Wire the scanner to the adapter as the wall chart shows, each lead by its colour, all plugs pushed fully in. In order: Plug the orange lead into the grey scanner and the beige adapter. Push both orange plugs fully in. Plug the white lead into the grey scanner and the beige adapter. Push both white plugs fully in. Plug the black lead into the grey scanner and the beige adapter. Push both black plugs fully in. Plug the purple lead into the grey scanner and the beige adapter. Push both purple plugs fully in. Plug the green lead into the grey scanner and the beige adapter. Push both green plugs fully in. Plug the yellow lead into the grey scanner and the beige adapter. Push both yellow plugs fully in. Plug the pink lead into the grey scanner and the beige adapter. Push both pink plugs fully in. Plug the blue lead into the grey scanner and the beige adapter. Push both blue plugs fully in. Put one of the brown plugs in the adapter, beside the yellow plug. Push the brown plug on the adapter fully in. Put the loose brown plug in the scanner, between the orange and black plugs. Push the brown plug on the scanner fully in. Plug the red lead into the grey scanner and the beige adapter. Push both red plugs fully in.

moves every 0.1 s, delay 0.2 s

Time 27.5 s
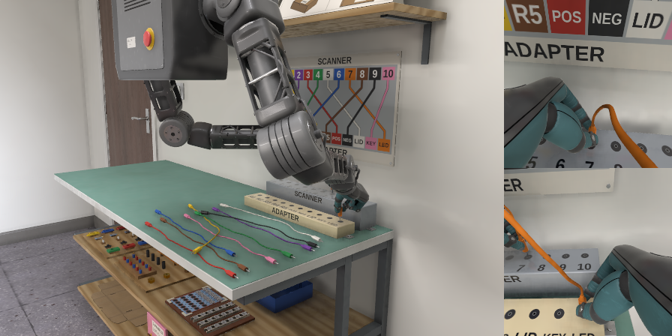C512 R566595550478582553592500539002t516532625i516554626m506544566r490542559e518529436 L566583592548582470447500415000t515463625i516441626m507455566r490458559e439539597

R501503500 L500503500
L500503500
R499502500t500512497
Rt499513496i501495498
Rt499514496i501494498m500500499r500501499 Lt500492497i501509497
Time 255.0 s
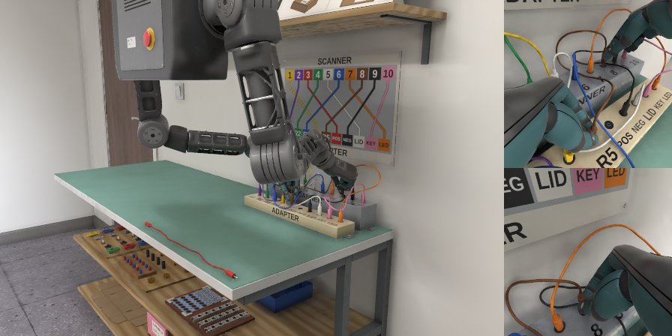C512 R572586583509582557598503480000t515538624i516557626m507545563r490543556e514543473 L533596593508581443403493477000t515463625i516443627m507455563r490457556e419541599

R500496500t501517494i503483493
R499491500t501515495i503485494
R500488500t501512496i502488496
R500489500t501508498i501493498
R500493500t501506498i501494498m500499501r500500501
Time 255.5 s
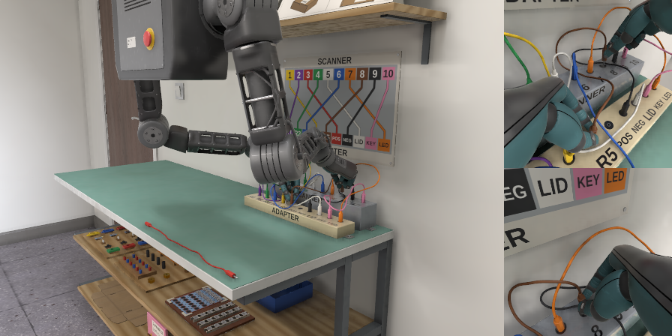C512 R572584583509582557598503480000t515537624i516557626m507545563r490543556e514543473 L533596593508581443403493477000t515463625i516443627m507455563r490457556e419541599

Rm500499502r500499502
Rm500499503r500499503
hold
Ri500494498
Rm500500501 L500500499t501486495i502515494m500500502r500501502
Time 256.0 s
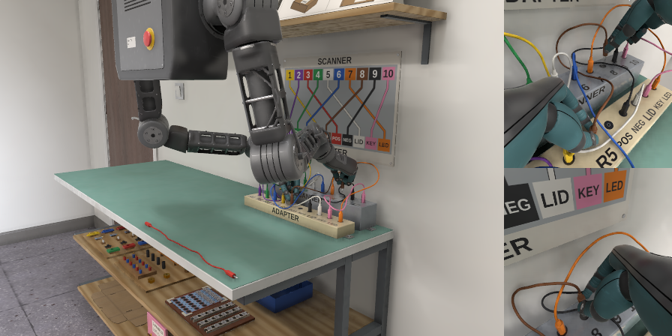C512 R572581582509582557598503480000t515537624i516558626m507544566r490542558e514543473 L533596593508581443403493477000t515463625i516443627m507455563r490457556e419541599

Rr500500501 L501500499t500497498i500503498m500500504r500502506
Lt500505499i500496499m500503508r500502508
Lt500505499i499495499m499501509
Lt500505500i499495499m499500508r500500506
L501498500t500504500i500497500m499498506r500500505
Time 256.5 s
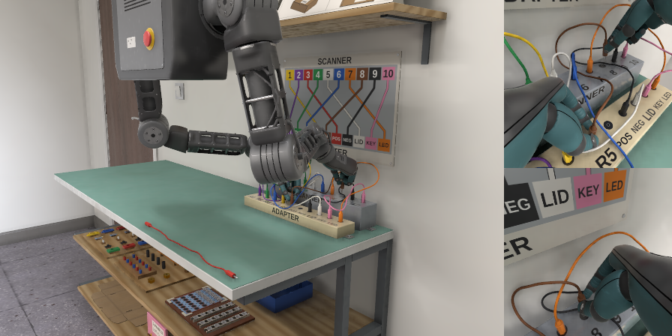C512 R572581582509582557598503480000t515537624i516558626m507544567r490542560e514543473 L533596593508582443403493477002t515466624i516440626m507457569r490460563e419541599

L500492500501500496500i500499500m500499504r500500504
L500487500502500493500t500502500
L499490499501501495500t500500501
Rm500500501 Lt500499500r500500499
Rt500506498 L500500500t500498500m500500499
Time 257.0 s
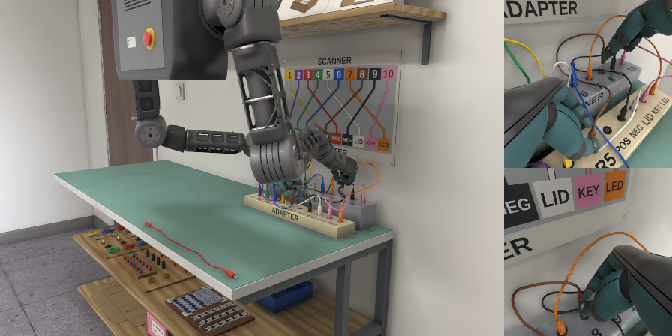C512 R572581582509582557598503480000t515537624i516558626m507544567r490542560e514543473 L533593593513582444403499477009t515471624i516437625m506456577r490460569e417541598

Lm500500498r500500498
Lm500500498
Lm500500498
Lr500500499
Lt500495500i500503500
hold
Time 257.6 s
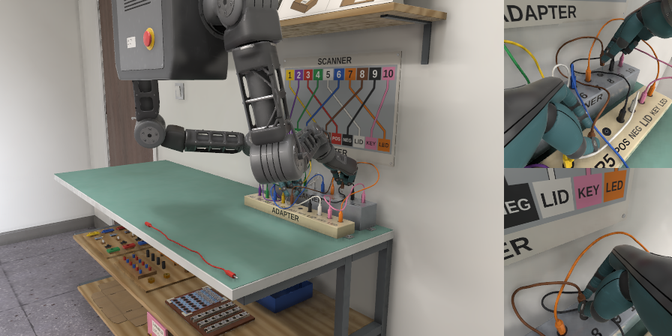C512 R572581582509582557598503480000t515537624i516558626m507544568r490542560e514543473 L533592592513582444403500477008t515469624i516437625m506456574r490460567e416541599

Lt500495500i500504500
Lt500496500i500504500
Lt500496500i500504500
Lt500495500i501504500
L500501500t500501500i501504500
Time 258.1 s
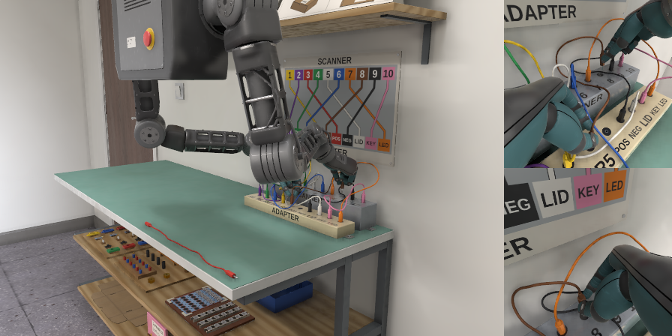C512 R572581582509582557598503480000t515537624i516558626m507544568r490542560e514543473 L533592592513582444403500477000t515463625i516443625m506456574r490460566e416541599

Lt500493498i501506498
Lt501485495i502513495m500500497r500500497
Lt502480493i503517493
Lm500500497r500500497
Lt501482493m500500497r500500497
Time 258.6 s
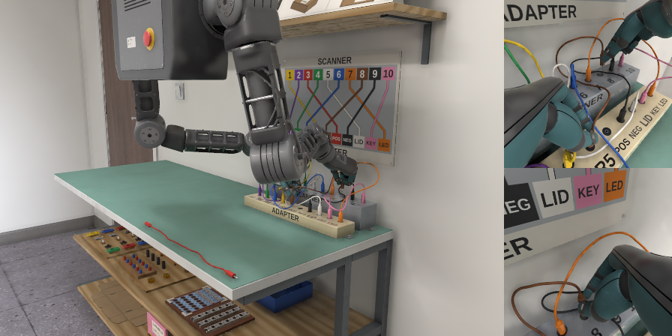C512 R572581582509582557598503480000t515537624i516558626m507544568r490542560e514543473 L533592593513582444403500477000t516461625i517445625m506456572r490459564e416541599

Lm500500497r500500497
L500500499m500500497r500500497
hold
Lm500500497r500499497
L500501500
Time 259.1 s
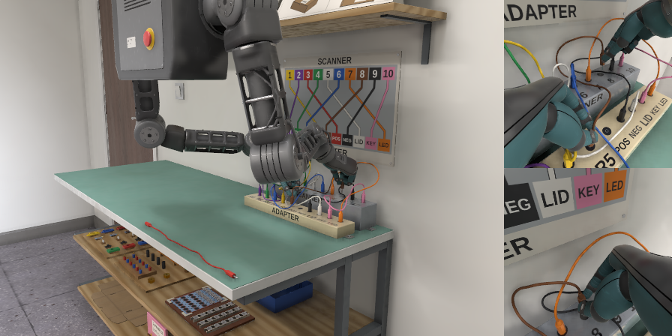C512 R572581583509582557598503480000t515537624i516558626m507544568r490542560e514543473 L533592593513582444403500477000t516460624i519445626m506456567r490459560e416541599

L500503500m500500497r500499498
L499504500
L499506500m500499498r500499499
L498506499
L498506499
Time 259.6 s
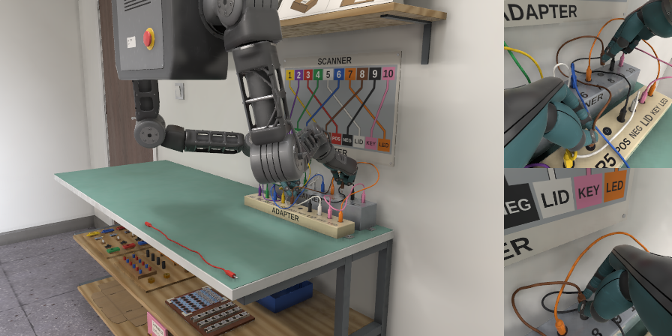C512 R572581583509582557598503480000t515537624i516558626m507544568r490542560e514542473 L533593593513581443403500477000t516460624i519445626m506456564r490458557e416541599

hold
hold
L496507498
L495509498
L495511499
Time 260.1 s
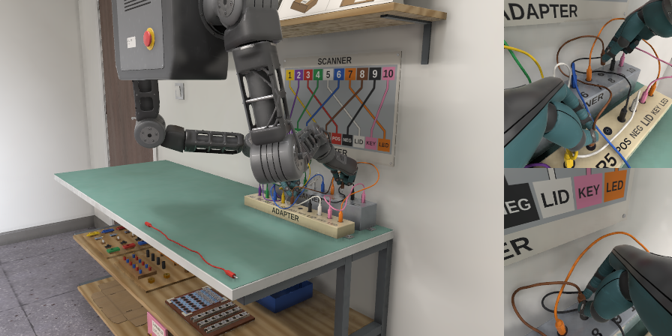C512 R572581583509582557598503480000t515537624i516558626m507544568r490542560e514543473 L533593593514581443403500477000t517460624i519444626m506455563r490457556e416541599

L495512499
hold
hold
L499504498501500501500
L501500499t499490496i499512495m500501502r500500502
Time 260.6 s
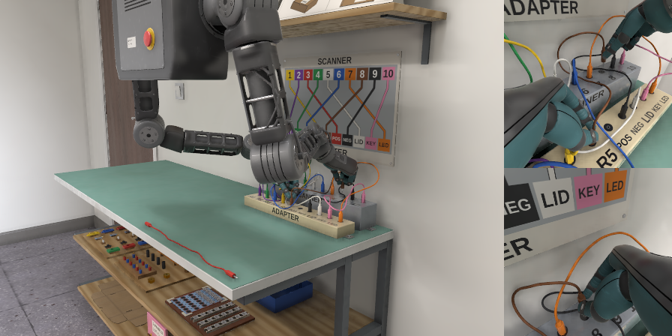C512 R572581583509582557598503480000t515537624i516558626m507544568r490542560e514543473 L532594593514581443403501477000t517460624i519444626m506455563r490457556e415541598

L501499499t499503499i498500498m500501506r500501505
R500499500 Lt499511500i498491500m500502508r500501505
R498495499498500500500 L498497503t500512500i498489500m500500508r500501506
R496491496497499500500 L495491506m500500505r500501505
R493484493494497499500 L489483510t500504500i499497500r500501504
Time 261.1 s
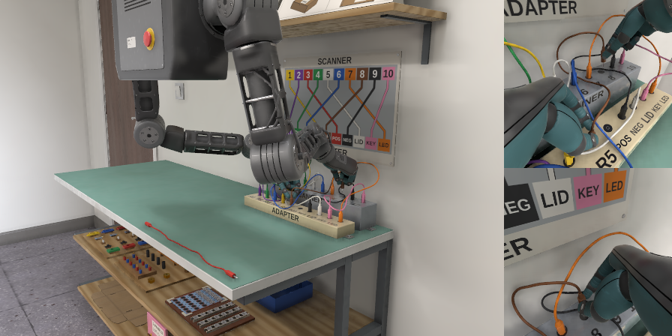C512 R572581582509582557598503480000t515537624i516558626m507544568r490542560e514543473 L533594593513582444403500477003t515466624i516440625m506457570r490458561e416541598

R489481489491496498500e506498493 L482477512m500500501
R483484483487495497500 L475471515502499501500m500500501
R478490476483493496500i501492498 L469469517505499502500
R472498470479491496500t501508498m500500499r500500499 L466469519509498503500t500499500e467489508
R469504466477491496500t501509498i502490497m500500498 L466469521514496505500
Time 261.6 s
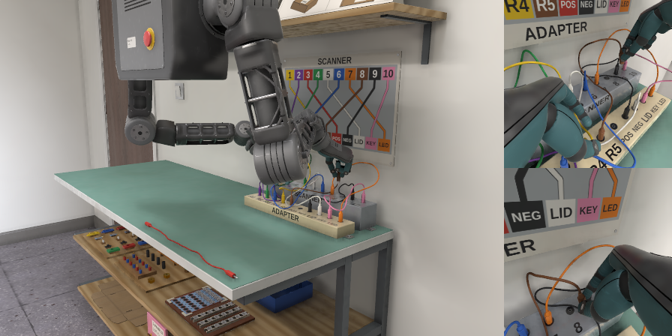C512 R566573575509590543599497487000t515537624i516558626m507544568r490542560e515542470 L524582599513583446403500476013t515473624i515434625m506457574r490460566e407539602

R467506464476491495500t501510497m500500497r500500498 L466470522517495506500
R466507465475490495500t501511497i502489496r500501498e501497485 L466471522518495506500
R468509466475490495500m500501498r500501498e502497487 L466472523519495507500
R470511467475491495500m500501498r500501498e500498490 L468472522519495507500
R472517470475491496500 L470475520517495506500
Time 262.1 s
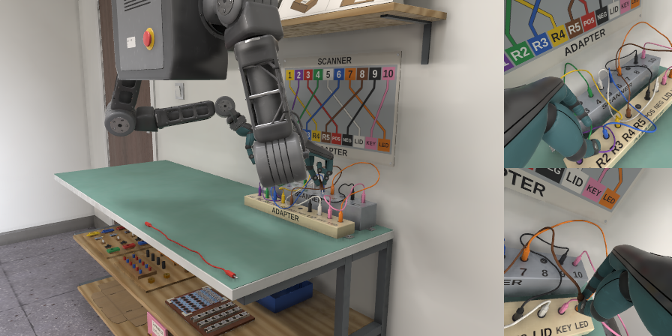C512 R549575556513599503599486508000t515537625i516557626m507544565r490543558e515541461 L504567612508596473405499468012t515472624i515434625m506457574r490460566e390531606

R475522474476490496500 L474479517514496505500
R478527478476490495500t501510497i501491497 L484486511510497504500
R480529479476491495500t501509497i501492497e482504503 L492493506
R481530480476491495500t501508498m499500501r500499501e471505503 L497498503502500501500
R478531480476490496500t501506498i501493498e467504502
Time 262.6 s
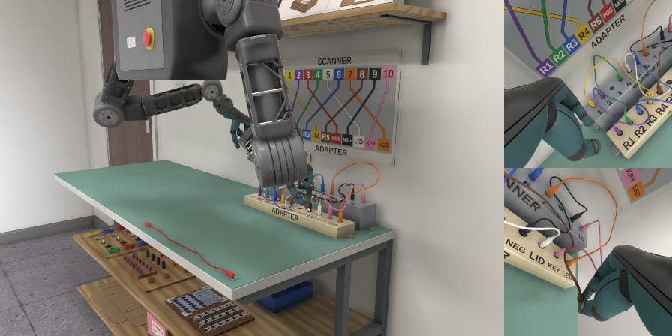C512 R536586540526589463594486532000t515537625i516557626m507545563r490543556e514540458 L492556621501600499408500460012t515472624i515434625m506457574r490460566e380524609

R479531480476490495500t501505498i501494498m500499502r500499502e468503503
R482530480478491495500m500499503r500499502e470502503
R485527484482493497500r500499502e480502504
R489524488487495498500m500500502r500500502e491501506
R495519494t500507498
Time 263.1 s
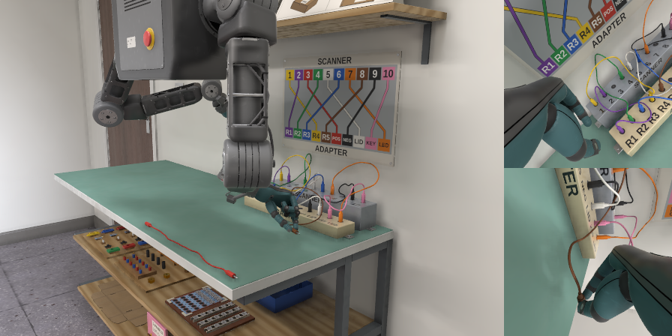C512 R526601528541564435586497551000t515537624i516557626m506544566r490542558e498542460 L491556622500600500408500461012t515472624i515434625m506457574r490460566e379524610

R498515498498499500500
R499510500t500506499
R500506500
R501503500
hold
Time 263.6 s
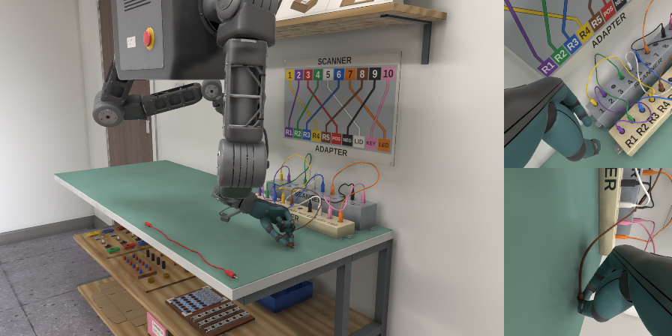C512 R524609525545557431584500555000t514537625i516557626m507544567r490542560e495543463 L491556622500600500408500461012t515472624i515434625m506457574r490460566e379524610

Rt502507498i501493498
Rt502508498i501492498m500500499r500500499
R500500500t503509497
Ri502491497m500500498r500501498
hold
